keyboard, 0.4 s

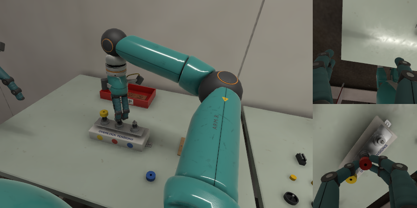R -102 375 502, 0 100 -1, 44 -1 -90, 18, tips 0 -18 145, 12 17 146, -12 16 146. L -456 301 478, 0 100 0, 99 0 -15, 126, tips 0 75 145, 12 -74 147, -12 -74 147. Base. Camera 482, 4 55 84, 100 -6 0

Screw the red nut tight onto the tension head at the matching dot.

R> d2 w1 k1 e51 x15
